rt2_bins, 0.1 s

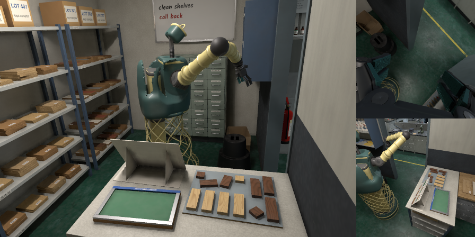R 615 -271 384, 41 4 -91, 9 -100 0, 112. Base. Camera -376 -2061 860, 20 91 -36, 97 -23 -5

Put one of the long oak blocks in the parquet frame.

0 128 129 128 128 128 128 0 139 128 125
